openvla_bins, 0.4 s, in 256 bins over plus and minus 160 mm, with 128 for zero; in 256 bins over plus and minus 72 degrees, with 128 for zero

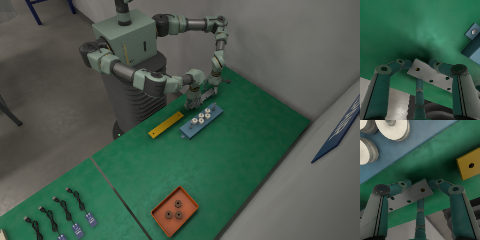R 74 -92 1252, -4 58 81, -96 -26 13, 42, tips 0 -29 146, 24 14 146, -26 17 146. L 212 -194 1332, -5 59 81, 22 79 -56, 42, tips 0 30 146, 23 -14 145, -26 -16 146. Base. Camera 1787, 4 -58 -81

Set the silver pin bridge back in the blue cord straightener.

128 121 119 128 128 128 48 128 127 127 128 128 128 128 127 128 128 122 119 128 128 128 47 128 128 128 129 127 128 128 129 128 128 128 128
